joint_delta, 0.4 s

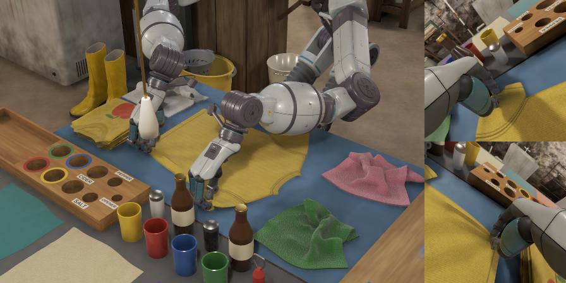R joints 121 2 -91 65 55 -65 59, 920 224 818, 1 0 -100, 98 19 1, 1, tips 23 52 148, 30 72 152, 6 75 151. L joints 90 45 -31 69 44 -73 16, 943 533 819, 0 0 -100, -98 -20 0, 0, tips 23 -53 148, 30 -72 152, 6 -75 152. Torso joints 292. Base. Camera 1669 1528 1805, -50 -67 -55, -79 61 -3

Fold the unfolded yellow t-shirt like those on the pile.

R497503499506498499504499t501512497i499488498m500495500 L495501500504500499502499t501488496i500511497m500504500 B500500500
